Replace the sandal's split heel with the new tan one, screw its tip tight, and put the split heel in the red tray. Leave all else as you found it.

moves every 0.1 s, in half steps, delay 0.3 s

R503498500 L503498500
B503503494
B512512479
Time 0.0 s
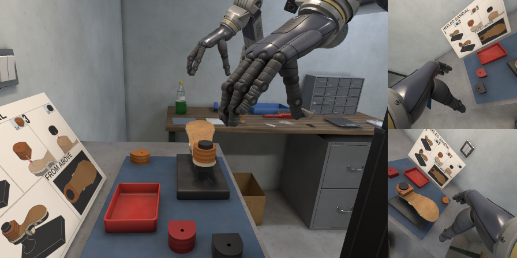C518 R514519445500600500404500473096t515488623i521606624m504606625r487607622l472604602e562508516 L527524337500600500596500527096t515512623i521394624m504394625r487393622l472396602e601515298

B523522462
B531529449
B534531446
B531529451
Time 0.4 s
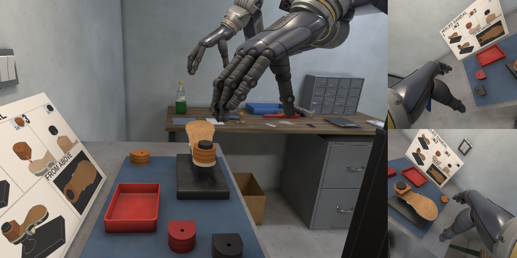C518 R514519448500600499402500479096t515488623i521606624m504606625r487607622l472604602e565507514 L520523340500600500598500521096t515512623i521394624m504394625r487393622l472396602e590515295

B522521464
B510510481
hold
hold
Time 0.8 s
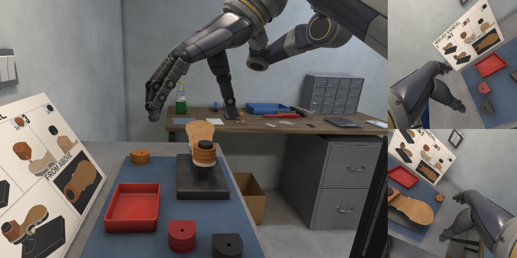C518 R508519447501600501400501493096t515488623i521606624m504606625r487607622l472604602e571507509 L498525340501600501600499507096t515512623i521394624m504394625r487393622l472396602e564515288

hold
hold
hold
L496504495
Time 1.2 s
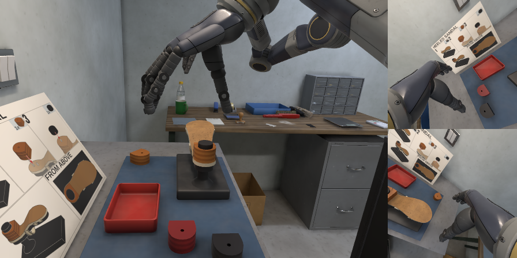C518 R511518451500600500400500494096t515488623i521606624m504606625r487607622l472604602e572507509 L500523343500600500600500506096t515512623i521394624m504394625r487393622l472396602e563515289

hold
hold
hold
hold
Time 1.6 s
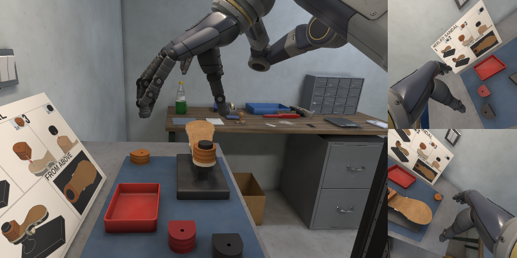C518 R509519449501600500400501494096t515488623i521606624m504606625r487607622l472604602e571507509 L498525342501600500600499506096t515512623i521394624m504394625r487393622l472396602e563515289

hold
Li501500500r500516501l500505502
Li502500500m501500500r500543492l502529507
Li502500500m502500500r502562465l506558491
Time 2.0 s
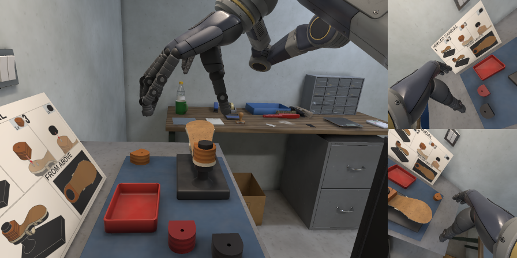C518 R510519450500600500400500494096t515488623i521606624m504606625r487607622l472604602e571507509 L499524342500600500600500506096t515512623i521394624m504394625r487393622l472396602e563515289

Lr503547448l507558463
Ll505532455
Ll501507468
Ll500500490
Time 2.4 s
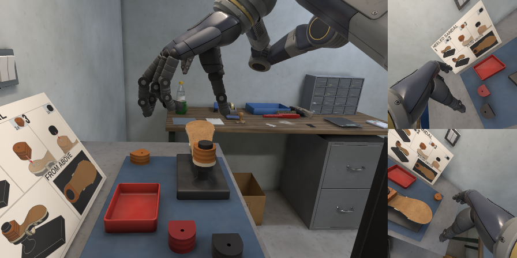C518 R509519450500600500400500494096t515488623i521606624m504606625r487607622l472604602e571507509 L499524342500600500600500506096t515512623i523394624m506394625r489457589l478455593e563515289

Lr500499496l500499495
Lr500500498l501500498
Ri501500500m501500500r500484501l500495502 Lr500500498
Ri502500500r500456492l502471507 Lr500500498l500500499
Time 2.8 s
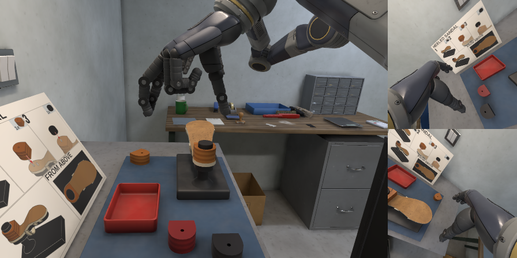C518 R509519450500600500400500494096t515488623i521606624m504606625r487607622l472604602e571507509 L498525342500600500600500506096t515512623i523394624m506394625r490460569l479462562e563515289

Ri502500500m502500500r502438465l506442491
Rr503453448l507442463
Rr502480458l505468455
Rr501497481l501493468
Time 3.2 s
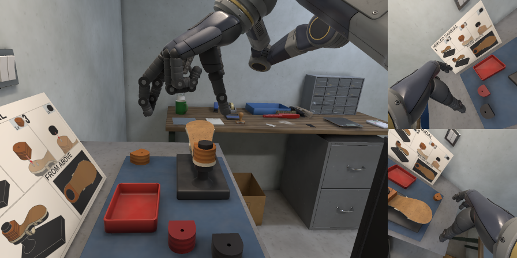C518 R509519450500600500400500494096t515488623i523605624m505606625r488560611l474571608e571507509 L499524342500600500600500506096t515512623i523394624m506394625r490460566l479461560e563515289

Rl500500490
Rr500500498l501500498
R503506500r500500498l501500498e498506499 L503506500e499506502
R503518500r500500498e498520499 L503520500e499520502
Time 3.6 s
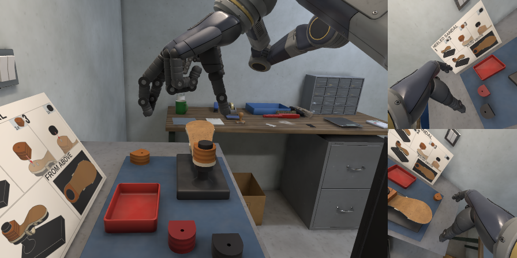C518 R509519450500600500400500494096t515488623i523606624m506606625r490539570l479538562e571507509 L498525342500600500600500506096t515512623i523394624m506394625r490460566l479461559e563515289

R503534500r500500498e498534499 L503534500e500534500
R501546498l500501499e501546498 L501544498e502544501
R501548498r500501499e501546498 L501548498e503546502
R503540500e500542500 L503542500e502542501
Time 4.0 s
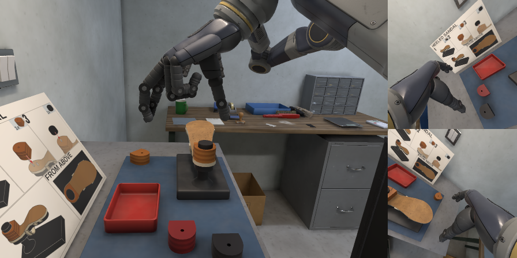C518 R509522450500600500400500494096t515488623i523606624m506606625r490539568l479538561e572509509 L499528342500600500600500506096t515512623i523394624m506394625r490460566l479461559e563517289

R503538500e498540499 L504538501e500540500
R503538500e498540499 L504538501e499538502
R503536500e498538499 L503538500e499538502
R503534500e497536500 L501536498e497536500
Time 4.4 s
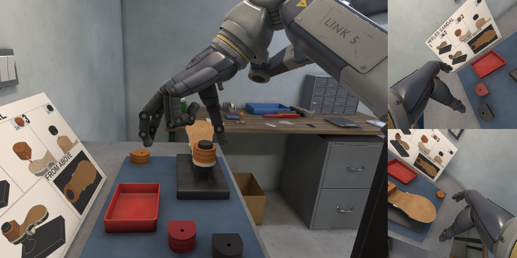C518 R509533450500600500400500494096t515488623i523606624m506606625r490540566l479539560e572522509 L498539342500600500600500506096t515512623i523394624m506394625r490460566l479461559e563529289

R503532500e494534501 L500532500e494536501
R502524501e493528500 L502522501e493528500
L503508500
R503500500
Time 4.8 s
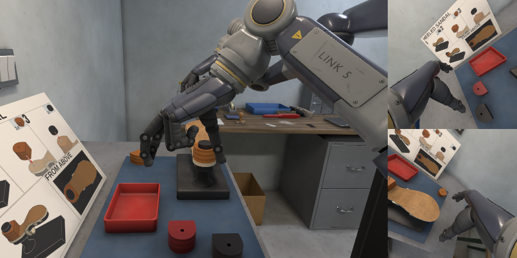C518 R509542450500600500400500494096t515488623i523606624m506606625r490540566l479539560e572530509 L498547342500600500600500506096t515512623i523394624m506394625r490460566l479461559e563537289

hold
hold
hold
R506502502500494500500t500505501i500492501m500495500 L505500513500504500500t500495501i500508501m500505500
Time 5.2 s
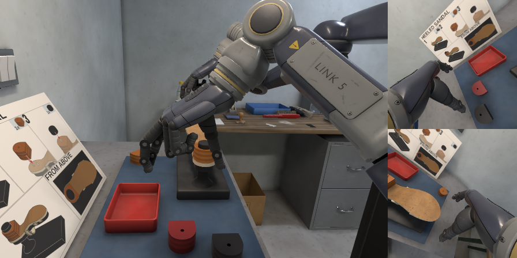C518 R509543450500600500400500494096t515488623i523606624m506606625r490540566l479539560e571531509 L498548342500600500600500506096t515512623i523394624m506394625r490460566l479461559e563538289

R510502507500488500500t500512501i500485501m500488500 L508500530500510500500t500488501i500515501m500512500
R517504514500478500500t500512501i501486501m500488500 L515498552500516500500t500488501i501514501m500512500
R523506519500470500500t500511500i501496500m500488500 L520496573500522500500t500487500i501511500m500512500
R528508522499466502500t500505500i500497500m500495500 L522494587500528500500t500488500i500511500m500512500
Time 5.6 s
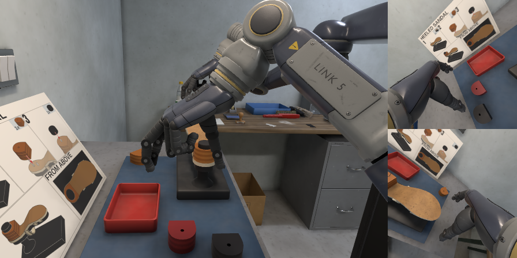C518 R510543450500600500401500489090t515493624i523597626m506601625r490540566l479539560e573533509 L499548345500600500600500503090t515507624i523403626m506399625r490460566l479461559e562539290

R527510524499464502500t500501500i500500499m500499500 L522496594500530500500t500487500i500511500m500512500e463488535
R525508523500464500500t500509501i500494500m500497500r500500499l500500499 L522496594502530501500t500488500i500505500m500512500e463486538
R523508519500466500500t500501500i500499500m500499500 L522496594502530501500t500496500i500505500m500505500e464490543
R520506514500474500500t500508500i500496501m500496500r500500499l500500499 L522496594500530500500t500497500m500505500e463490550
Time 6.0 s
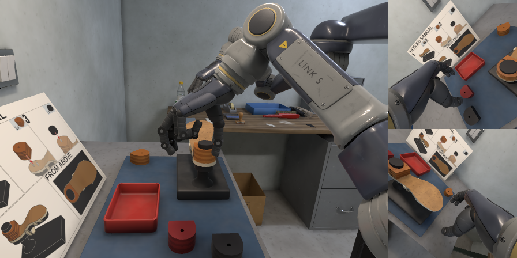C518 R515545454500600500405500468072t515503624i524590626m506591625r490540566l479539560e581537511 L503548361500600500599499486062t515493624i524417626m506413625r490460566l479461559e556538295

R513504509500484500500t500497500i500502500m500499500r500500501l500500501 L523496589500530500500i500502500m500502500e467490547
Rr500500501l500500501 L520498575502526501500t501486498i499507499m500508498r500499498l500499499e476494542
R504498501t500496500m500501500 L516502558502522501500t500497500i500503500m500502500r499500500l500499500e484498530
R504498498 L510514534502516501500t500501500i500499500m500499500r500500501
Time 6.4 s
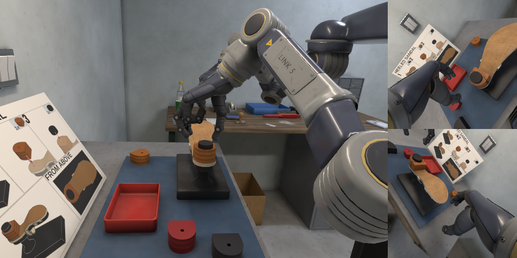C518 R519546458500600500415500448064t515509625i524587626m506588625r490540566l479539559e589542510 L507547382500600499593499464047t515485624i524423626m506422625r490460566l479461559e548535304

L507520515500518500500
L505516503501550498500l501501500
L501506498501586498500
L501500496502602501500
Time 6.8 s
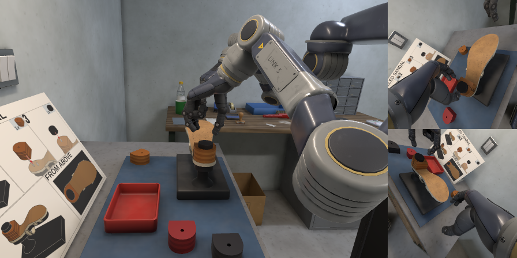C518 R519547459500600499415500447069t515505625i524589625m506589625r490540567l479539560e590542511 L510550393500600499585500447042t515481624i524424625m506424625r490460566l478460559e544535311

L501496496502604501500
L501498498503606500500
L503498500501606498500
L503498500500606500500e466462552
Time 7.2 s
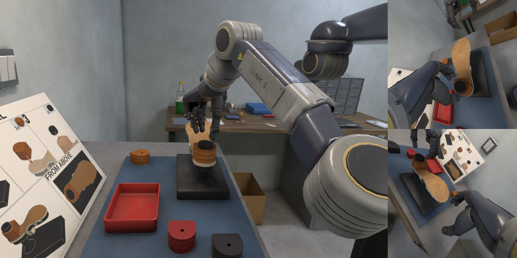C518 R519546459500600500415500447069t515505625i524589625m506589625r490540567l479539560e590542511 L510551393500600499539499408044t515482624i524423625m506424625r490460566l479461559e547537308

L501498498502606501500
L501500498502606501500e464444572
L503498500500602500500e466424572
L503498500500584500500e476422559
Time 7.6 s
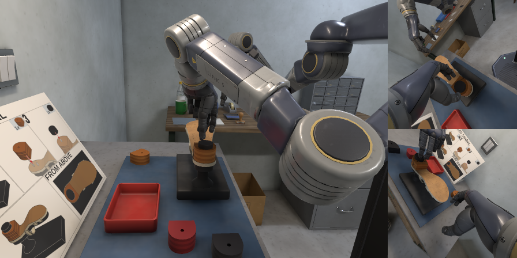C518 R519546459500600500415500447069t515505625i524589625m506589625r490540567l479539560e590542510 L510550393500600499461500408044t515482624i524423625m506424625r490460566l479461559e541532316

L502498497502564501500e484436547
L502500497502556501500e490432542
Re497500500 L502498497499548502500e495426538
L501498496499526502500
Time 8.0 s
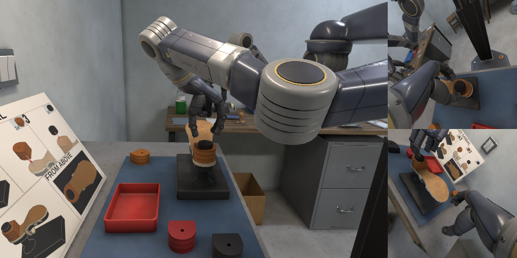C518 R519547459500600500415500447069t515505625i524589625m506589625r490540567l479539560e590542510 L510550394501600500411501454044t515482624i524423625m506424625r490460566l479461559e535518330

Le499482512
Re499494502
hold
hold
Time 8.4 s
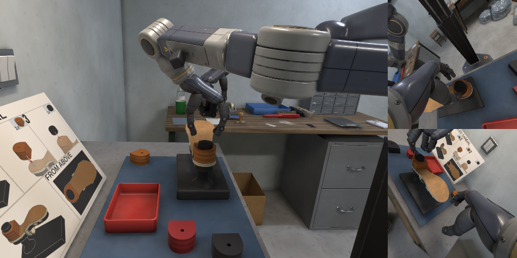C518 R519547459500600500415500447069t515505625i524589625m506589625r490540567l479539560e590542511 L510550393500600500402500480044t515482624i524423625m506424625r490460566l479461559e534505337

hold
hold
R504498498 L504498498
L505498496
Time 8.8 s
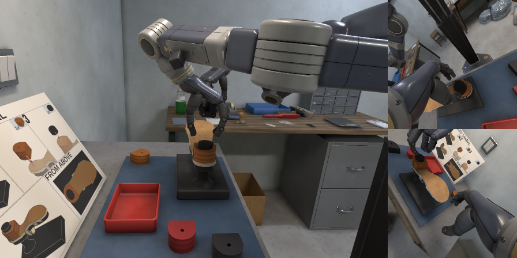C518 R519547459500600500415500447069t515505625i524589625m506589625r490540567l479539560e590542511 L509550393500600500402500480044t515482624i524423625m506424625r490460566l479461559e534504337

L505498496
hold
hold
hold
hold
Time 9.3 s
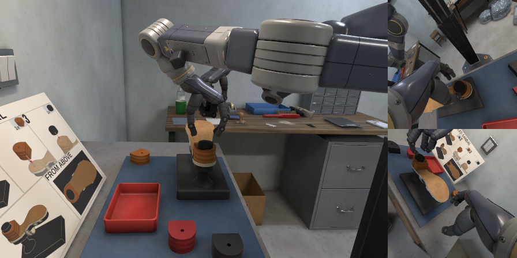C518 R519546459500600500415500447069t515505625i524589625m506589625r490540567l479539560e590542511 L510550393500600500402500480044t515482624i524423625m506424625r490460566l479461559e534504336

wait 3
L504502498
L504514498
L504528498
L504532498
L503532500
L504526498
L504516498
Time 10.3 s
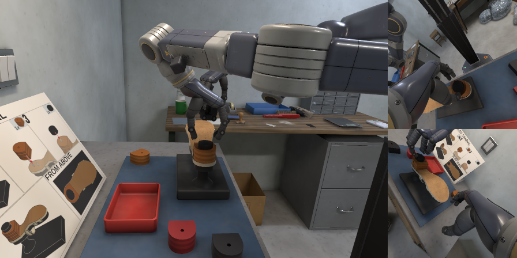C518 R519546459500600500415500447069t515505625i524589625m506589625r490540567l479539560e590542511 L510554393500600500402500480044t515482624i524423625m506424625r490460566l479461559e534506336

L501512498
L500510497m501498502
hold
Lm501497503
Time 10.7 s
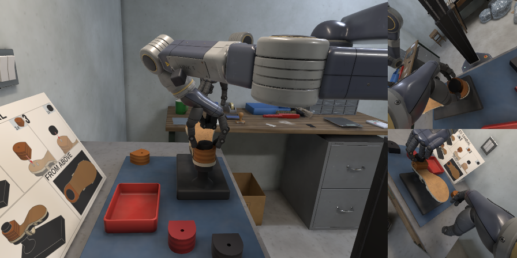C518 R520546459500600500415500447069t515505625i524589625m506589625r490540567l479539560e590542511 L511558393500600500402501480043t515483624i524423625m506425623r490460566l479461559e534509336

L500508497t499496501i500504500m500501503
L501502496499500502500t499489500i500511500m500509502
L501496496t500487498i500506499m500504500r500500499
L500498497t502474492i499511497m500511496r500500497l500500498
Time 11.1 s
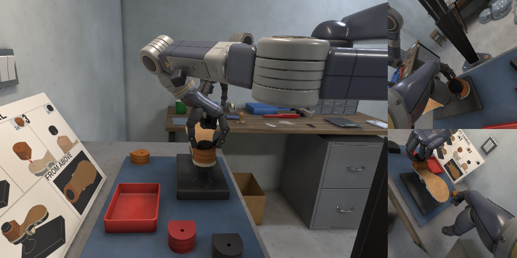C518 R520547459500600500415500447069t515505625i524589625m506589625r490540567l479539560e590542511 L511558393501600500402501480043t516483624i524423625m506425623r490460566l479461559e534509336

L501498498t504465487i498516495m499513494
Lt504468489m499514495r500500497l501500497
Lt504467487i498518495m499516494r500500497
L504496498500498500500r500500497l501499497
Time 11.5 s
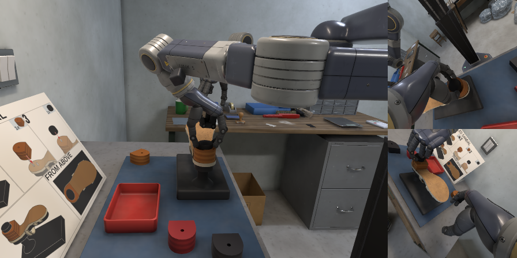C518 R519547459500600500415500447069t515505625i524589625m506589625r490540567l479539560e590542511 L510558393501600500402501480032t515476624i524429625m506429625r490460565l479461559e534509336

L504498498500496500500t504466487m500515495r500500497
hold
L504498498500498500500r500500497l500500498
L504498498500496500500
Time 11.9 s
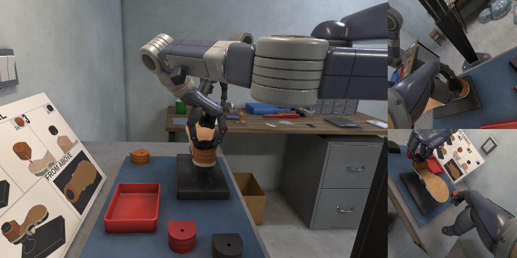C518 R519546459500600500415500447069t515505625i524589625m506589625r490540567l479539560e590542511 L510558393500600500402500479029t515475624i524431625m505430624r491460561l480461555e534509336

L504498498500490500500
L504498498502452501500r499499499l500499499
L504498498502412501500e513516409
L504498498503394500500e524508390
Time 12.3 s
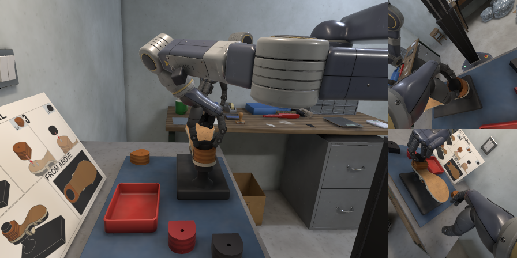C518 R519546459500600500415500447069t515505625i524589625m506589625r490540567l479539560e590542511 L510558393500600499403500476029t514475624i524431625m506430625r491460558l479460553e534509335

L503498500501390498500m500516494r500499499l500499499
L503498500500390500500
L501498498502392501500e541478411
L501496498502400501500r500498499e538450432
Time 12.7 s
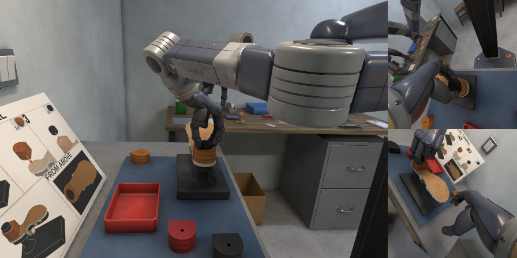C518 R520547458500600500415500447069t515505625i524589625m506589625r490540567l479539560e590542511 L510558393500600500437500423029t513475624i524431625m506430625r490459557l479459552e539511313

L500496500502408501500e530428458
L500496500502418501500e524414480
L501496498500428500500
L501496498500432500500t507467487
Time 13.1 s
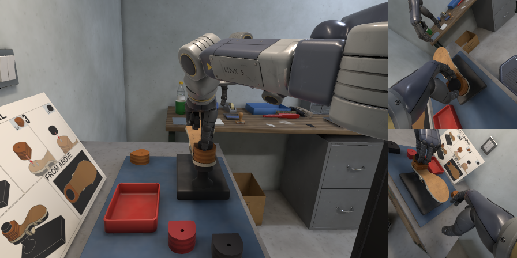C518 R520546459500600500415500447069t515505625i524589625m506589625r490540567l479539560e590542511 L510558393500600500501500400029t513475624i524431625m507430625r490458556l478459551e545506300

L501498498500434500500e505426531
L501498498500432500500e493470527
L501498498498430499500e478516524
L501498498500426500500e468540531
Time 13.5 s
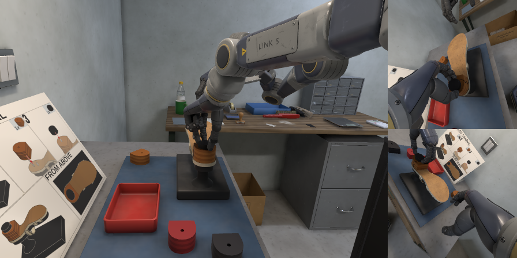C518 R519546459500600500415500447069t515505625i524589625m506589625r490540567l479539560e590542511 L510558393500600500554500416029t513475624i525431625m507430625r490457556l478459551e549487299

L501498498500412500500
L501498498500398500500
L500496500499390502500e462496606
L500496497497388500500
